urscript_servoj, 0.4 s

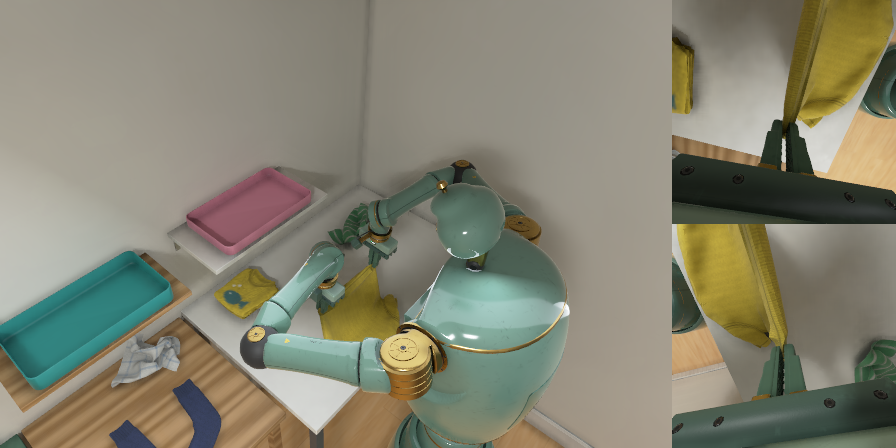R joints 91 39 -91 119 112 -105 23, 421 -140 965, 8 0 -100, 100 -1 8, 4. L joints 85 31 -85 115 113 -113 30, 423 93 965, 9 0 -100, -100 1 -9, 7. Torso joints 335. Base. Camera -197 766 2106, 48 -56 -67, -75 -66 1
servoj([1.5886, 0.6860, -1.5926, 2.0706, 1.9554, -1.8375, 0.4064]) # right
rq_move(246) # right
servoj([1.4862, 0.5368, -1.4756, 1.9994, 1.9712, -1.9808, 0.5193]) # left
rq_move(239) # left
set_torso([0.335])
set_base([0.000, 0.000, 0.0000])

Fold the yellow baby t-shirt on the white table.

servoj([1.5074, 0.6490, -1.5819, 1.9353, 1.8607, -1.7914, 0.2921]) # right
rq_move(251) # right
servoj([1.4018, 0.5117, -1.4556, 1.8705, 1.8594, -1.9338, 0.3876]) # left
rq_move(237) # left
set_base([0.000, 0.000, 0.0002])
